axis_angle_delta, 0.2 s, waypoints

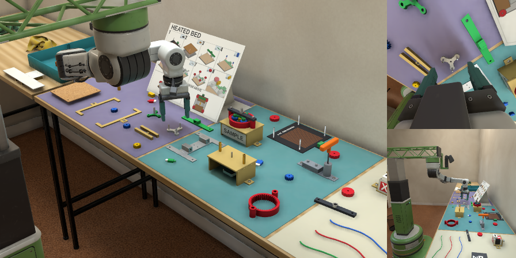R 672 227 67, 0 -1 -100, 88 -48 0, 76. Base. Camera -407 -1126 934, 57 67 -47, 75 -66 -3

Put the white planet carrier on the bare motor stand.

position: 0.0 0.7 -0.8; rotation: 0.48 -0.05 0.88 1.3
base: 0.0 0.0 0.0
